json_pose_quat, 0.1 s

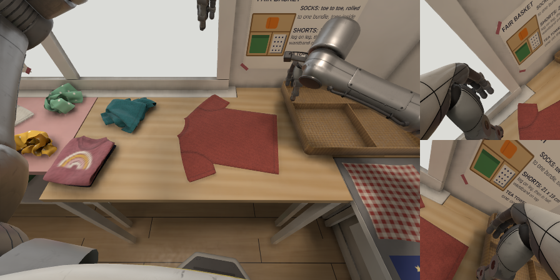R 699 -186 1030, -1 0 -100, 100 -5 -1, 63, tips 12 10 134, 25 90 135, 6 90 135, -11 90 131. L 709 108 1227, 0 0 -100, -100 2 0, 62, tips 12 -12 134, 25 -90 136, 6 -90 135, -11 -90 131. Base. Head 9 52. Camera 132 11 1424, 61 9 -79, 15 -99 0
{"right": {"position": [0.699, -0.186, 1.030], "rotation": [0.001, -0.723, -0.691, 0.003], "gripper": 0.063, "thumb": [0.012, 0.010, 0.134], "index": [0.025, 0.090, 0.135], "middle": [0.006, 0.090, 0.135], "ring": [-0.011, 0.090, 0.131]}, "left": {"position": [0.709, 0.108, 1.227], "rotation": [0.001, 0.702, -0.713, -0.002], "gripper": 0.062, "thumb": [0.012, -0.012, 0.134], "index": [0.025, -0.090, 0.136], "middle": [0.006, -0.090, 0.135], "ring": [-0.011, -0.090, 0.131]}, "base": [0.000, 0.000, 0.000], "head": [0.150, 0.900]}

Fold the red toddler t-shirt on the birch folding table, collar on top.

{"right": {"position": [0.705, -0.184, 1.016], "rotation": [0.000, -0.723, -0.691, 0.002], "gripper": 0.046, "thumb": [0.014, 0.020, 0.134], "index": [0.025, 0.083, 0.135], "middle": [0.006, 0.082, 0.135], "ring": [-0.011, 0.083, 0.131]}, "left": {"position": [0.728, 0.101, 1.184], "rotation": [0.001, 0.700, -0.714, 0.000], "gripper": 0.045, "thumb": [0.014, -0.021, 0.134], "index": [0.025, -0.083, 0.136], "middle": [0.006, -0.082, 0.135], "ring": [-0.011, -0.083, 0.131]}}
